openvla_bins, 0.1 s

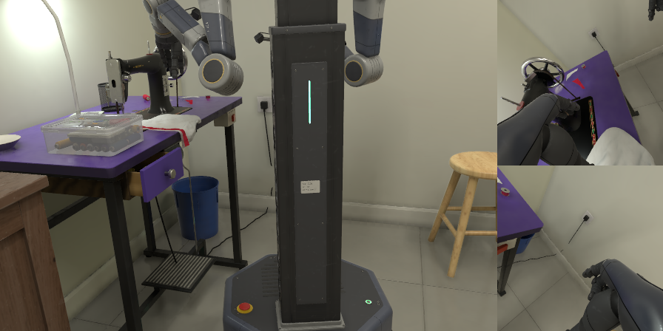R 128 -292 1604, 5 95 32, -1 -32 95, 72, tips 15 -12 123, 15 106 124, 6 43 74, -10 40 66, -21 39 60. L -223 -292 1398, 5 95 32, 1 32 -95, 96, tips 15 12 123, 21 -106 124, 4 -106 125, -13 -107 122, -28 -104 102. Base. Camera 1067, -5 -95 -32

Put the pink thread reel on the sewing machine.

128 128 128 128 128 128 190 128 128 128 128 128 128 128 128 128 128 128 128 128 128 128 128 128 128 128 128 128 255 128 128 128 128 128 128 128 128 128 128 128 128 128 128 128 134 114 138
